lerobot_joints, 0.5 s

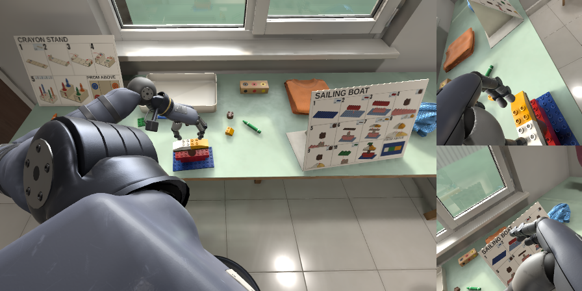R joints 47 26 -18 126 -124 83 -102, 501 -46 1235, 4 85 -53, 100 -2 3, 96, tips 15 -12 123, 21 106 124, 4 106 125, -13 107 122, -28 104 102. L joints -47 47 42 118 80 -62 -39, 313 447 900, -1 2 -100, -86 52 2, 53, tips 15 -13 124, 24 -81 125, 7 -81 125, -10 -41 65, -22 -40 59. Torso joints 754. Base. Head 49 54. Camera 98 55 1455, 38 44 -81, 75 -66 0
{"right_j1.pos": 46.7, "right_j2.pos": 25.7, "right_j3.pos": -18.2, "right_j4.pos": 126.2, "right_j5.pos": -123.7, "right_j6.pos": 83.2, "right_j7.pos": -101.9, "right_grip.pos": 100, "right_thumb_x.pos": 14.9, "right_thumb_y.pos": -12.0, "right_thumb_z.pos": 123.1, "right_index_x.pos": 21.1, "right_index_y.pos": 105.6, "right_index_z.pos": 124.2, "right_middle_x.pos": 3.9, "right_middle_y.pos": 106.3, "right_middle_z.pos": 125.3, "right_ring_x.pos": -12.5, "right_ring_y.pos": 106.7, "right_ring_z.pos": 121.6, "right_little_x.pos": -28.1, "right_little_y.pos": 104.4, "right_little_z.pos": 102.2, "left_j1.pos": -47.3, "left_j2.pos": 47.3, "left_j3.pos": 41.8, "left_j4.pos": 118.4, "left_j5.pos": 80.5, "left_j6.pos": -61.8, "left_j7.pos": -39.2, "left_grip.pos": 55, "left_thumb_x.pos": 15.0, "left_thumb_y.pos": -13.1, "left_thumb_z.pos": 124.2, "left_index_x.pos": 23.9, "left_index_y.pos": -80.6, "left_index_z.pos": 125.4, "left_middle_x.pos": 6.7, "left_middle_y.pos": -80.6, "left_middle_z.pos": 124.9, "left_ring_x.pos": -9.9, "left_ring_y.pos": -40.7, "left_ring_z.pos": 65.4, "left_little_x.pos": -21.6, "left_little_y.pos": -39.6, "left_little_z.pos": 59.1, "t1.pos": 753.6, "forward.pos": 0.0, "left.pos": 0.0, "turn_left.pos": 0.0, "pan.pos": 48.7, "tilt.pos": 54.5}

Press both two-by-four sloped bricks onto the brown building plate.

{"right_j1.pos": 46.7, "right_j2.pos": 25.7, "right_j3.pos": -18.2, "right_j4.pos": 126.1, "right_j5.pos": -123.7, "right_j6.pos": 83.2, "right_j7.pos": -101.9, "right_grip.pos": 100, "right_thumb_x.pos": 14.9, "right_thumb_y.pos": -12.0, "right_thumb_z.pos": 123.1, "right_index_x.pos": 21.1, "right_index_y.pos": 105.6, "right_index_z.pos": 124.3, "right_middle_x.pos": 3.9, "right_middle_y.pos": 106.3, "right_middle_z.pos": 125.3, "right_ring_x.pos": -12.6, "right_ring_y.pos": 106.7, "right_ring_z.pos": 121.6, "right_little_x.pos": -28.2, "right_little_y.pos": 104.3, "right_little_z.pos": 102.2, "left_j1.pos": -46.4, "left_j2.pos": 47.6, "left_j3.pos": 39.2, "left_j4.pos": 116.1, "left_j5.pos": 81.7, "left_j6.pos": -60.9, "left_j7.pos": -44.6, "left_grip.pos": 54, "left_thumb_x.pos": 14.5, "left_thumb_y.pos": -12.6, "left_thumb_z.pos": 124.2, "left_index_x.pos": 23.9, "left_index_y.pos": -81.0, "left_index_z.pos": 125.4, "left_middle_x.pos": 6.7, "left_middle_y.pos": -80.7, "left_middle_z.pos": 124.9, "left_ring_x.pos": -9.9, "left_ring_y.pos": -40.6, "left_ring_z.pos": 64.7, "left_little_x.pos": -21.3, "left_little_y.pos": -39.5, "left_little_z.pos": 58.6, "t1.pos": 753.6, "forward.pos": 0.0, "left.pos": 0.1, "turn_left.pos": 0.0, "pan.pos": 48.7, "tilt.pos": 54.5}
